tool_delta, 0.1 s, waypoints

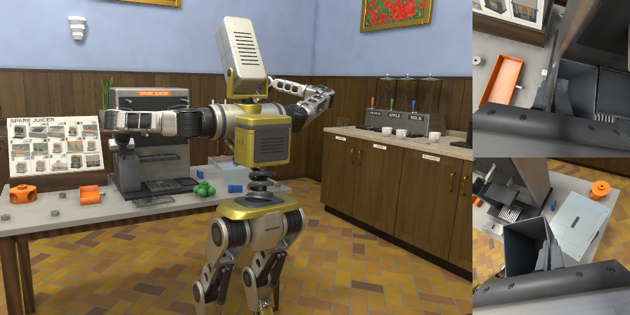R 60 182 1873, -51 82 26, 45 -1 89, 3. L -550 391 1706, -25 83 50, 89 0 45, 16. Base. Camera 565, 0 21 98, 100 -2 0

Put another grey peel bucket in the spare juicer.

R500500499500500500498 L499501477500499500500 B500500500
